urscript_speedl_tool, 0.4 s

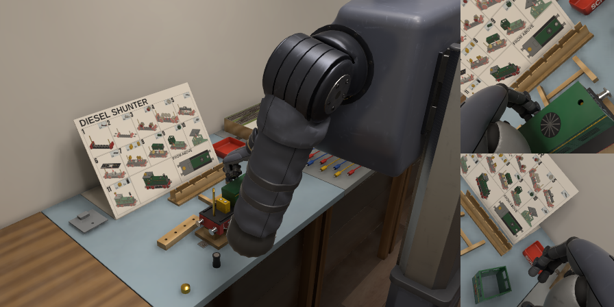R 183 513 1260, 0 100 0, -93 0 37, 32, tips 15 23 124, 24 70 125, 6 70 125, -10 40 66, -21 39 60. L 34 659 1034, -1 100 -8, 73 -4 -68, 45, tips 16 -15 124, 23 -75 125, 6 -75 125, -10 -42 56, -22 -42 51. Base. Camera 774, 0 48 88, 100 0 0

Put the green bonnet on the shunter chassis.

speedl(in_tool([0.000, 0.000, 0.000, 0.00, 0.00, 0.00]), a=5) # right
rq_move(171) # right
set_thumb([0.000, 0.000, 0.000]) # right
set_index([0.000, 0.000, 0.000]) # right
set_middle([0.000, 0.000, 0.000]) # right
set_ring([0.000, 0.000, 0.000]) # right
set_little([0.000, 0.000, 0.000]) # right
speedl(in_tool([0.000, -0.003, 0.020, 0.00, -0.04, 0.01]), a=5) # left
rq_move(176) # left
set_thumb([0.000, 0.000, 0.000]) # left
set_index([0.000, 0.000, 0.000]) # left
set_middle([0.000, 0.000, 0.000]) # left
set_ring([0.000, 0.000, 0.000]) # left
set_little([0.000, 0.000, 0.000]) # left
set_base([0.000, 0.000, 0.000])
